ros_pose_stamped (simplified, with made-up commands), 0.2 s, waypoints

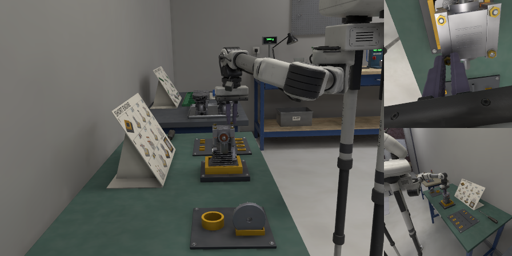R 585 -4 1011, 1 0 -100, 100 7 1, 9. Base. Camera 666 1247 1290, 5 -97 -23, -100 -4 -4
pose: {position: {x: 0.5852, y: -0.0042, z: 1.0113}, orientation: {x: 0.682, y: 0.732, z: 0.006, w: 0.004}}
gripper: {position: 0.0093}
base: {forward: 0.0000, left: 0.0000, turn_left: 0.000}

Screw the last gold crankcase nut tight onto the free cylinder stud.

pose: {position: {x: 0.5855, y: -0.0028, z: 1.0083}, orientation: {x: 0.845, y: 0.534, z: 0.003, w: 0.001}}
gripper: {position: 0.0072}
base: {forward: 0.0000, left: -0.0001, turn_left: 0.000}
